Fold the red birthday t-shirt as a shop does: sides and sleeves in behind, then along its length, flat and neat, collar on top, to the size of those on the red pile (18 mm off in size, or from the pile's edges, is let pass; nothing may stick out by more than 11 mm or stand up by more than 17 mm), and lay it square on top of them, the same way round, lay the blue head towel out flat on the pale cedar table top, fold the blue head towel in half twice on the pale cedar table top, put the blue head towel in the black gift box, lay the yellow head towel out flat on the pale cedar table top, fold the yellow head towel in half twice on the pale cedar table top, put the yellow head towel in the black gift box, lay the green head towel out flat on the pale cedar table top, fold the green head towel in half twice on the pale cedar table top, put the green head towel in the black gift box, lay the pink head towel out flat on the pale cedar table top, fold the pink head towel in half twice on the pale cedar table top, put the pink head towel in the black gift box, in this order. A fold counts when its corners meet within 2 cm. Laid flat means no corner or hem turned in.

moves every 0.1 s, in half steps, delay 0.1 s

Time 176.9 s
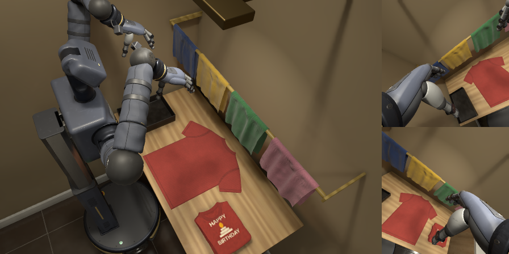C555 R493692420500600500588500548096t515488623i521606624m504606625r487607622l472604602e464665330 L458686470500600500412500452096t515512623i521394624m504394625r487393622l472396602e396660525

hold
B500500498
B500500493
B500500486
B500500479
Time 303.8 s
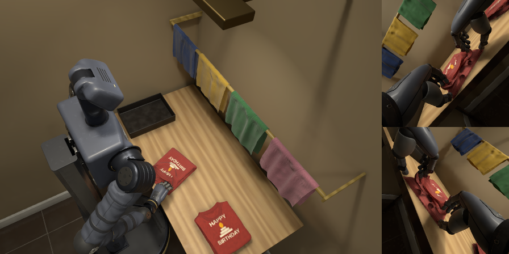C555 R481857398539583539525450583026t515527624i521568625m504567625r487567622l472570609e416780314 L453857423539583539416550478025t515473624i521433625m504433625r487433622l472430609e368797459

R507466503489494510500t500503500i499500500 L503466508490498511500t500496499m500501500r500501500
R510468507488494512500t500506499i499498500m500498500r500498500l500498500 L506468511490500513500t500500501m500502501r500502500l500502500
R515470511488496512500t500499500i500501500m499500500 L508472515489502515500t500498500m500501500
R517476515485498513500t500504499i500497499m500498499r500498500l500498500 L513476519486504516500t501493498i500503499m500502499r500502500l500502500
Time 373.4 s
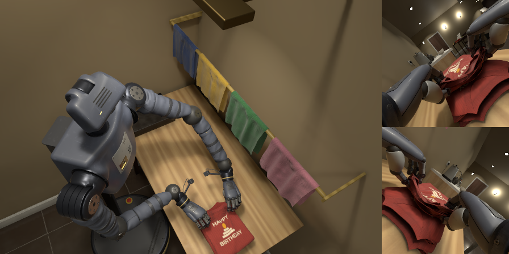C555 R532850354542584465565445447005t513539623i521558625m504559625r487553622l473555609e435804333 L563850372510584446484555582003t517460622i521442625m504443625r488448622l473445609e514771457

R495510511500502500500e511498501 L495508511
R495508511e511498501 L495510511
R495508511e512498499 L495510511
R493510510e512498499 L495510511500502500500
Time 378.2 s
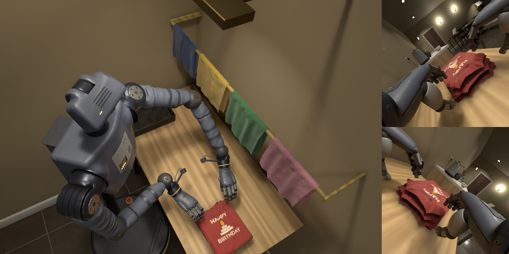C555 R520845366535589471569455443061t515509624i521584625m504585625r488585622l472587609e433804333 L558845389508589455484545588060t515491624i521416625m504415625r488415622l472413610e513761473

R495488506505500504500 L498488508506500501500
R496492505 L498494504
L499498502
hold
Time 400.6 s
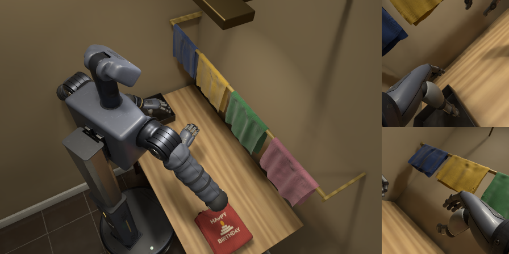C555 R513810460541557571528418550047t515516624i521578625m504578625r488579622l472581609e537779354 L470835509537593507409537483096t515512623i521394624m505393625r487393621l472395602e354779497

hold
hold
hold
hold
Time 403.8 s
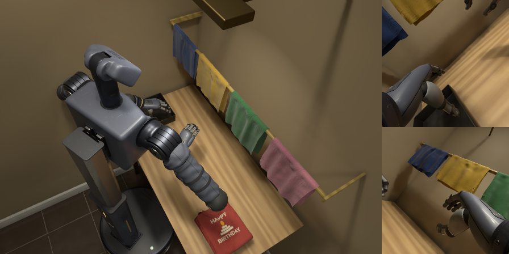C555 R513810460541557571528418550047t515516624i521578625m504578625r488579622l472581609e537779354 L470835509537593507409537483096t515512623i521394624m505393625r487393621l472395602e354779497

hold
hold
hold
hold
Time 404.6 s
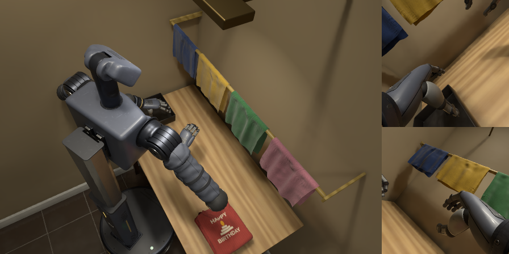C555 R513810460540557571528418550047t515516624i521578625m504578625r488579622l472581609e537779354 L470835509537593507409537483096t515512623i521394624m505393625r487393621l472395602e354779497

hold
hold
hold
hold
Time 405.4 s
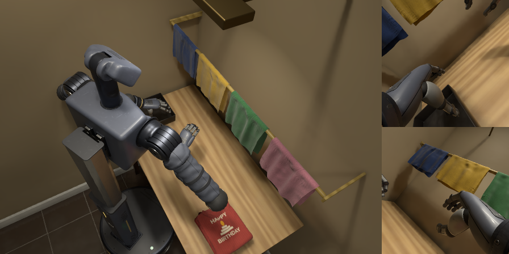C555 R513810460541557571528418550047t515516624i521578625m504578625r488579622l472581609e537779354 L470835509537593507409537483096t515512623i521394624m505393625r487393621l472395602e354779497

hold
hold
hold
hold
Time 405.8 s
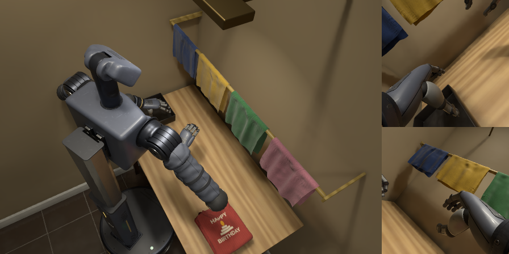C555 R513810460540557571528418550047t515516624i521578625m504578625r488579622l472581609e537779354 L470835509537593507409537483096t515512623i521394624m505393625r487393621l472395602e354779497

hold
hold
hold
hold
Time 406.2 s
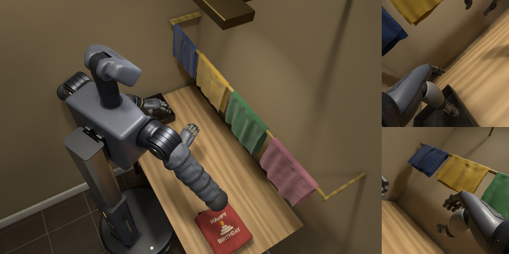C555 R513810460540557571528418550047t515516624i521578625m504578625r488579622l472581609e537779354 L470835509537593507409537483096t515512623i521394624m505393625r487393621l472395602e354779497

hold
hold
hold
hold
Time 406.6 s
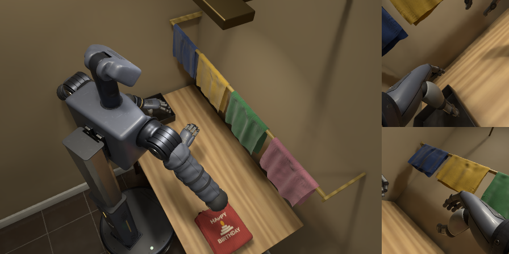C555 R513810460541557571528418550047t515516624i521578625m504578625r488579622l472581609e537779354 L470835509537593507409537483096t515512623i521394624m505393625r487393621l472395602e354779497

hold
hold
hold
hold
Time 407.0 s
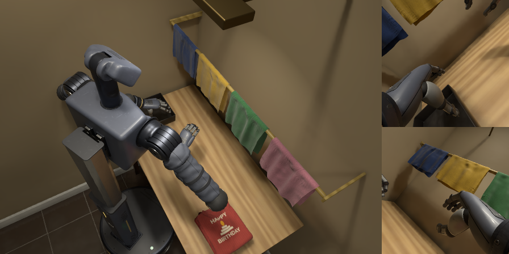C555 R513810460540557571528418550047t515516624i521578625m504578625r488579622l472581609e537779354 L470835509537593507409537483096t515512623i521394624m505393625r487393621l472395602e354779497

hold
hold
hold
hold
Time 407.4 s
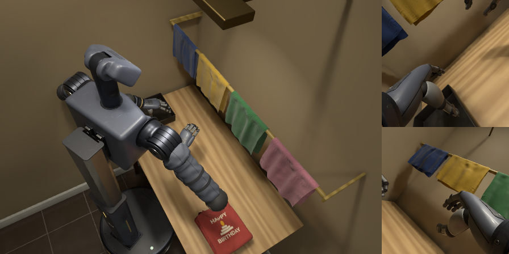C555 R513810460541557571528418550047t515516624i521578625m504578625r488579622l472581609e537779354 L470835509537593507409537483096t515512623i521394624m505393625r487393621l472395602e354779497

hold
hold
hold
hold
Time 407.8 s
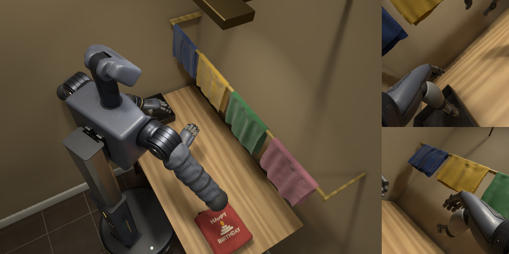C555 R513810460540557571528418550047t515516624i521578625m504578625r488579622l472581609e537779354 L470835509537593507409537483096t515512623i521394624m505393625r487393621l472395602e354779497

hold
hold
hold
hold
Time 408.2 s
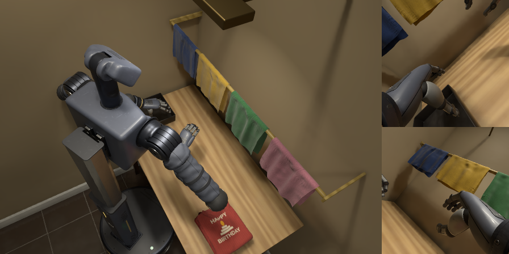C555 R513810460540557571528418550047t515516624i521578625m504578625r488579622l472581609e537779354 L470835509537593507409537483096t515512623i521394624m505393625r487393621l472395602e354779497

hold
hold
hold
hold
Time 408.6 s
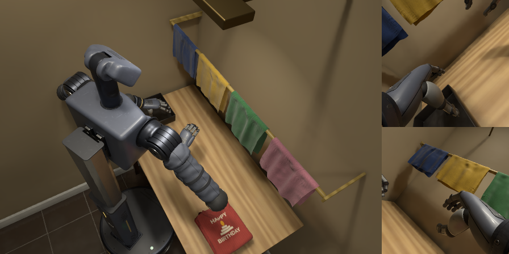C555 R513810460540557571528418550047t515516624i521578625m504578625r488579622l472581609e537779354 L470835509537593507409537483096t515512623i521394624m505393625r487393621l472395602e354779497

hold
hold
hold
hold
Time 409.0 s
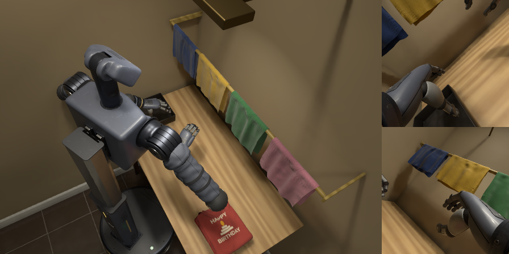C555 R513810460540557571528418550047t515516624i521578625m504578625r488579622l472581609e537779354 L470835509537593507409537483096t515512623i521394624m505393625r487393621l472395602e354779497

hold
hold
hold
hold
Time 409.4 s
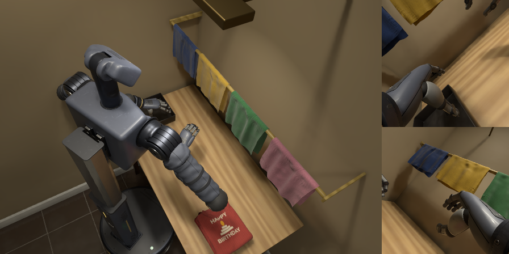C555 R513810460541557571528418550047t515516624i521578625m504578625r488579622l472581609e537779354 L470835509537593507409537483096t515512623i521394624m505393625r487393621l472395602e354779497

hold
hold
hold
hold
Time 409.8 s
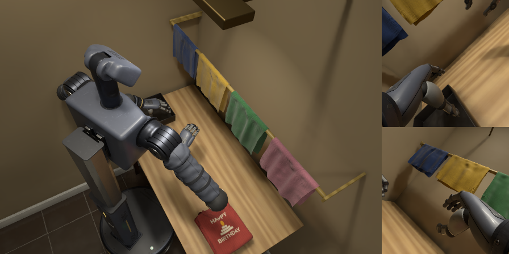C555 R513810460541557571528418550047t515516624i521578625m504578625r488579622l472581609e537779354 L470835509537593507409537483096t515512623i521394624m505393625r487393621l472395602e354779497

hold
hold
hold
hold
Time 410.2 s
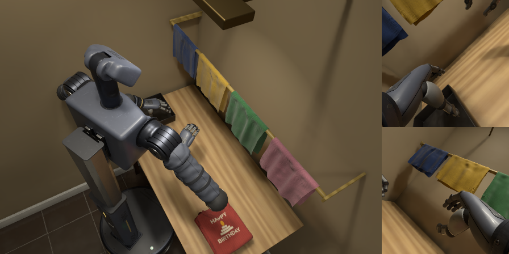C555 R513810460540557571528418550047t515516624i521578625m504578625r488579622l472581609e537779354 L470835509537593507409537483096t515512623i521394624m505393625r487393621l472395602e354779497

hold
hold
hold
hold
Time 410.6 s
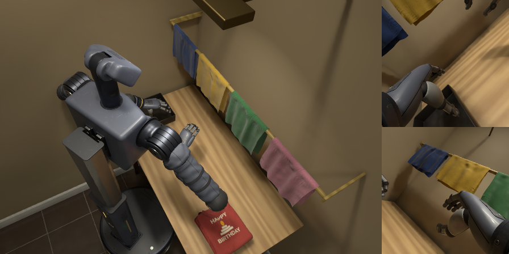C555 R513810460541557571528418550047t515516624i521578625m504578625r488579622l472581609e537779354 L470835509537593507409537483096t515512623i521394624m505393625r487393621l472395602e354779497

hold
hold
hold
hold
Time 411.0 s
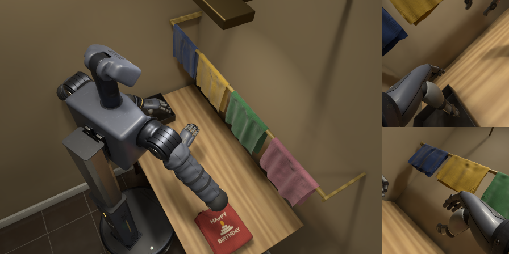C555 R513810460541557571528418550047t515516624i521578625m504578625r488579622l472581609e537779354 L470835509537593507409537483096t515512623i521394624m505393625r487393621l472395602e354779497

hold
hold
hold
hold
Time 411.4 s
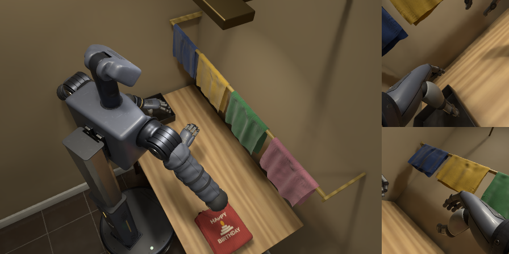C555 R513810460540557571528418550047t515516624i521578625m504578625r488579622l472581609e537779354 L470835509537593507409537483096t515512623i521394624m505393625r487393621l472395602e354779497

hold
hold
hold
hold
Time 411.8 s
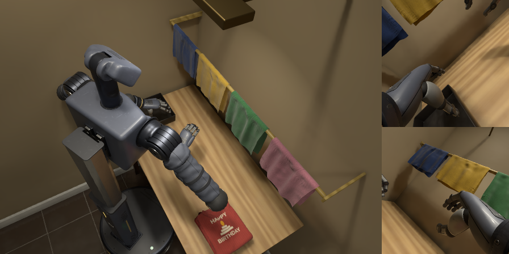C555 R513810460541557571528418550047t515516624i521578625m504578625r488579622l472581609e537779354 L470835509537593507409537483096t515512623i521394624m505393625r487393621l472395602e354779497

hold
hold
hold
R499498506503500499500 L500496504502498496500t500499500i500501500m499502500r500502500l500501501
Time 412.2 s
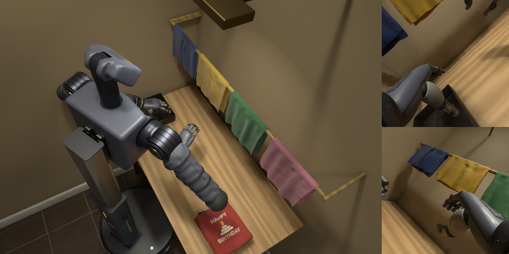C555 R513810460540557571528418550047t515516624i521578625m504578625r488579622l472581609e537779354 L470835509537593507409537483096t515512623i521394624m505393625r487393621l472395602e354779497

R497498512506500496500t500501500r500499500l500499500 L498492510503496493500t500498501i500502501m499503501r500503500l500502501
R495496520509500495500i500499500m500499500 L497486516503496488500i500502501
R494494528511502494500i500500501m500499500 L499482522504494482500t500497501i500504501m500504500r500504500l500502501
R492492536515502492500t500505500i500498500m500499500 L498478528507492477500t500493502i500505502m500501500
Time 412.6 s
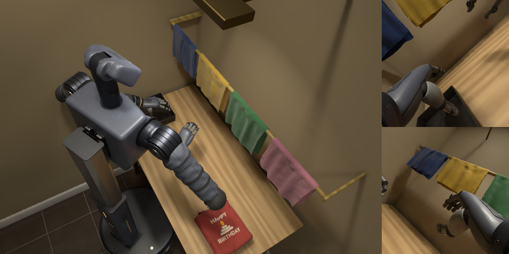C555 R513809463542553574526415546046t515516624i521578625m504578625r488578622l472580609e536781356 L470832511543590510412544482096t515510624i521396625m504396626r487396621l472398603e352779495

R490490540516502490500t500501500i500499500r500499500l500499500 L497474530509490476500t500495501i500503501m500502500r500504500l499500500
R490490540517502488500 L497472534509488476500r500503500l500503502
R490490540518500489500m500499500 L498472532508488473500t500494501i500503501m500502500r500505500l500504502
R490490540518500491500 L498474532508490473500t499498499i500501499m500504499l500502501
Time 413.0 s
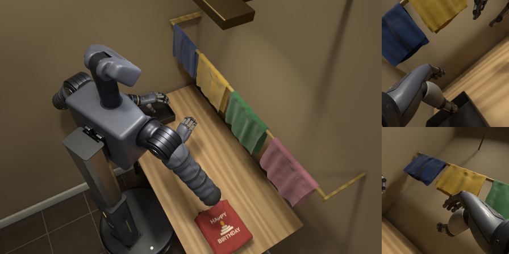C555 R510807473547538580519408533044t515518624i521576625m504577625r488577622l472579609e531788365 L471825519559578520425562478089t516504625i521400626m504399626r488401621l472401605e350784484

R490490540518502491500i500499500r500499500 L498474532510490474500t499498499i500505499m500504500r500505500l500502501
R490490540518502491500 L500472533510488474500t500500499i500505499m500505500l500499500
R490488540518500489500l500499500 L501474531508488473500t500497499i500506498m500506500r500505500l500506503
R490488540518500489500t500501500m500499500 L501472531508490473500t500495500i500501499l500502501
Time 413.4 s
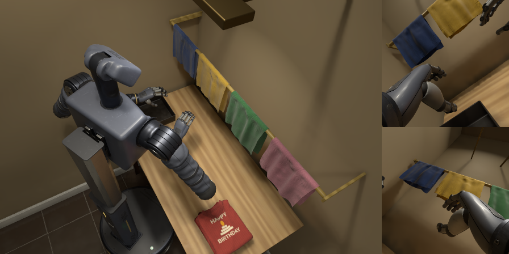C555 R508804481550523583512403520043t515517624i521576625m504576625r488576622l472579609e527793374 L471819527571563530441577478079t515501624i521408626m504405625r488407621l472402606e352790475

R491488538518502491500m499500500r500499500e488514550 L501474531510490474500t500495500i500504500m500505500r500505500l500504502
R491488538516502490500t500505500i500497500m500499500 L502474529510490474500t500496500i500504500m500505500l501504502
R492488536514502489500t500501500i500499500 L503474528509490476500t500496500i500502500m500501500l501505502
R496492522 L502482519505494485500t500490500i500504500m500502500
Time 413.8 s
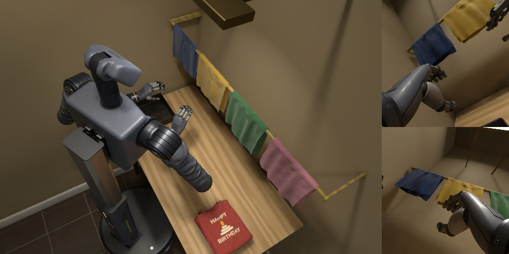C555 R507801490553509585504400508039t515520624i521574625m504575625r488576622l472578609e524796384 L471813533579547539458588480069t515495624i521412625m504410625r488411621l473408608e358794470

R498496508t500498500i500501500 Lt500499500i500501500m500502500
hold
hold
hold
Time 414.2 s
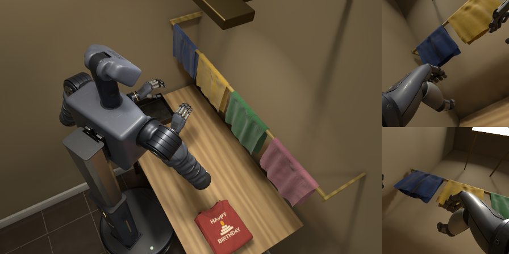C555 R506800491553508585504400507041t515519624i521575625m504575625r488576622l472578609e523796385 L472812534580545540460590480065t515493624i521413625m504412625r488411621l473410609e359795470

hold
hold
hold
R500500500
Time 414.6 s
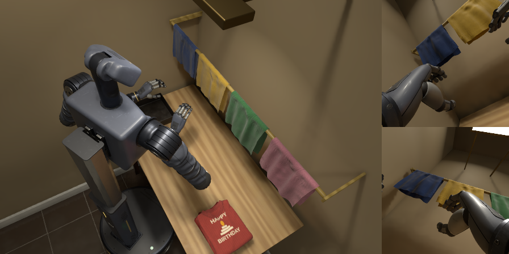C555 R506800491553508585504400507041t515519624i521575625m504575625r488576622l472578609e523796385 L472812534580545540460589480066t515494624i521413625m504412625r488411621l473410609e359795470

hold
hold
R497494516505500494500l501499500 L501488512507498490500t500497500i500501500m500501500r500502500l500502500
R492488532508502488500t500501500i500499500 L503476526514498480500t500492500i500504500m500502500r500504500l500504500
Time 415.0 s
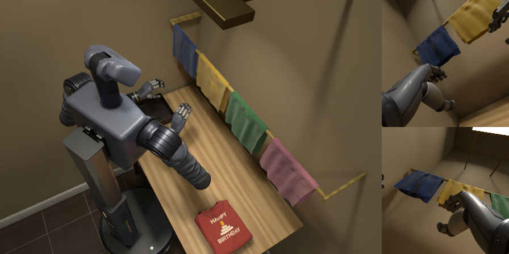C555 R506800492553506585502400506041t515519624i521575625m504575625r488576622l472578609e523796386 L472811535581542541463591482065t515493624i521413625m504412625r488412621l473411609e360795470

R490484540508504488500 L505472531516498474500t500498500i500501500m500501500
R490484540506504487500r500499500l500499500 L504474533514498474500t500493500i500504500m500503500r500504500l500503500
R491484538507502485500m500499500 L504474530514498474500t500499500m500503500
R492482536509502486500m499500500 L504472529516498474500t500497500i500502500m500501500r500504500l500503500
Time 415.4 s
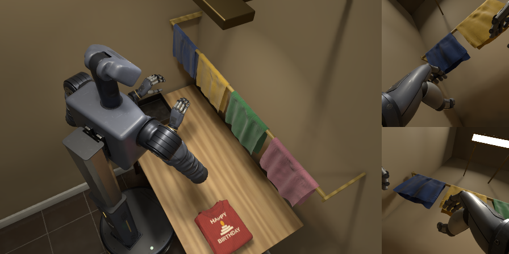C555 R504796500555496583492400501040t515519624i521574625m504575625r488575622l473577609e520797395 L473804542586521546481598492055t515487624i521417625m504415625r488417621l473415609e367798472

R493482534508502488500m500499500 L507470528515496476500t500492500i500505500m500502500
R492482536506502487500r500499500l500499500 L508470530514496475500t500498500m500505500r500504500l500504500
R490482535506502487500t500505500i500497500 L508472530514498474500
R490480535508502488500t501500500i500499500e493492543 L508474530516498474500t500501500i500503500m500505500r500504500l500503500
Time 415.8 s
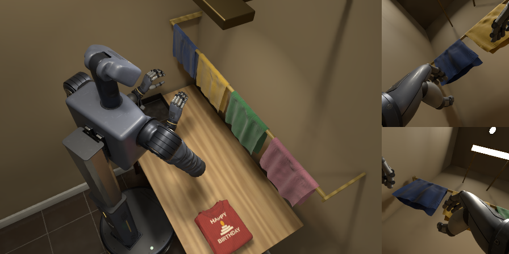C555 R503792507556487582484401496039t515519624i521574625m504574625r488574622l473576609e518797401 L474798548587502549497600502047t515483624i521421625m504419625r488420621l473419609e375800475

R492480536509502486500t500505500i500497500m500499500e494490546 L509472528515496476500i500501500m501500500
R493480534509504486500t500499500i500501500l500499500e491490542 L511472529514496475500t500494500i500503500m500501500r500504500l500503500
R492480532506504487500 L511472529514498474500t500498500i500503500m500503500
R492480532506502487500i500501500m500499500r499499500 L511470529515498476500t500498500i500502500m500502500r500503500l500503500
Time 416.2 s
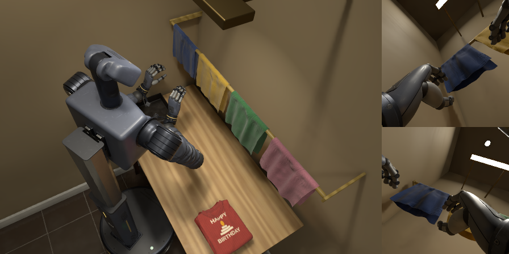C555 R500787515556476579473404490036t515522624i521572625m504573625r488574622l472575609e516795412 L476790555584477549518597515042t515480624i521425625m504422625r488425621l473422609e390800483

R495482531507502490500 L508474526514498480500t500493499i500505500m500503500
R494484526506502492500r500499500 L508478521511498481500t500501500i500501500r500502500l500502500
R494488517503502493500 L506484516507498485500t500496500i500503500
R497492512503500495500 L505488509504498491500t500502500i501500500m500503500
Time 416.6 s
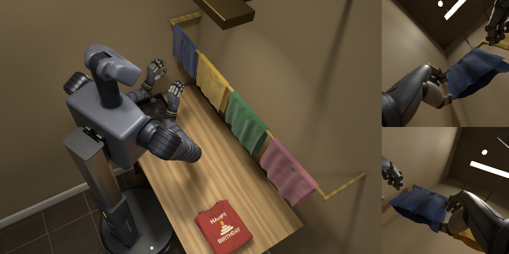C555 R499783520555469577467407487036t515521624i521573625m504572625r487573622l472575609e514793417 L477785559579462548530593523037t515478624i521427625m504424625r488427621l473424609e399797488

L503492504503500495500t500496500i500503500m500501500
Lt500501500i500499500m500503500
Li500499500
hold
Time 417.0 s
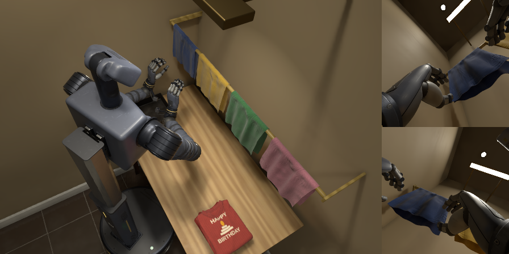C555 R499783521555468577465407486036t515521624i521573625m504572625r488573622l472575609e513793419 L478784560578459547533591524035t515478624i521428625m504427625r488427621l473425609e403796490

Lt500502500m500499500r500499500
R504498502501502498500 L504500502m500499500
R506496505i500501500m500501500r500501500l500501500 L509498504t500502500i500499500m500498500r500498500l500499500
R509496509502502496500 L515494505m500499500
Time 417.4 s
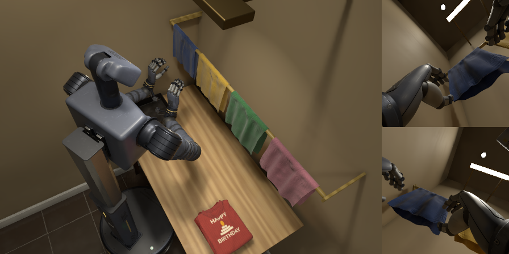C555 R500782522555467577464408486037t515521624i521573625m504572625r488573622l472575609e513792420 L478784561578459547533591524037t515479624i521427625m504427625r488426621l473425609e404796491

R514496513502500496500t500499500m500502500r500502500 L520494505503500499500t500502500i500497500m500498500r500498500l500497500
R517492515503502495500i500501500l500501500 L525492507l500498500
R519490516503502493500t500498500i500501500m500502500l500502500 L529490509t500503500i500497500m500497500r500497500l500497500
R521488516505502494500i500501500m500501500r500501500 L529488509501498498500
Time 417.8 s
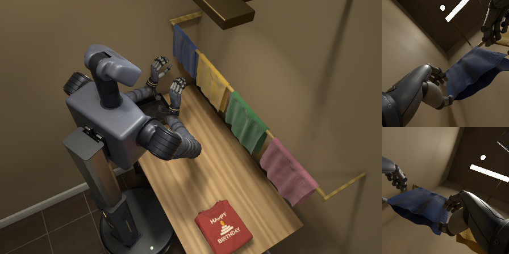C555 R503781525554463575460410484039t515520624i521574625m504574625r488575622l472577609e514790423 L483782562578458547534591525042t515481624i521424625m504424625r488424621l473422609e409794493

R521488516504502495500t500498500i500502500m500501500r500502500l500502500 L527488508t500503500i500497500m500497500r500497500l500497500
R519488516503504495500m500501500 L524486509501500498500
R519486516503504493500t500498500 L524486509t500503500i500498500m500498500r500498500l500498500
R521486516503502495500m500501500 L524486509
